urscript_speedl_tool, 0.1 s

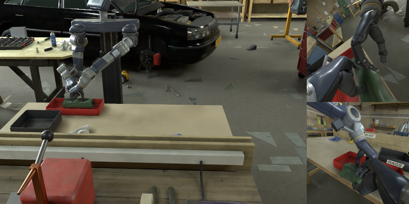R -530 852 1974, 56 82 -14, 12 -25 -96, 20, tips 15 29 124, 21 64 125, 4 65 125, -13 65 122, -27 67 109. L -538 873 1897, 1 100 7, 100 0 -5, 34, tips 15 -13 124, 15 -80 126, 7 -43 74, -10 -40 66, -21 -39 60. Base. Camera 1744, 0 43 90, 100 1 0

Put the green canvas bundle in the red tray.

speedl(in_tool([0.002, -0.019, -0.081, 0.09, -0.09, -0.09]), a=5) # right
rq_move(201) # right
set_thumb([0.000, 0.000, 0.000]) # right
set_index([0.000, 0.000, 0.000]) # right
set_middle([0.000, 0.000, 0.000]) # right
set_ring([0.000, 0.000, 0.000]) # right
set_little([0.000, 0.000, 0.000]) # right
speedl(in_tool([0.000, 0.000, 0.000, 0.00, 0.00, 0.00]), a=5) # left
rq_move(166) # left
set_thumb([0.000, 0.000, 0.000]) # left
set_index([0.000, 0.000, 0.000]) # left
set_middle([0.000, 0.000, 0.000]) # left
set_ring([0.000, 0.000, 0.000]) # left
set_little([0.000, 0.000, 0.000]) # left
set_base([0.000, 0.000, 0.00])
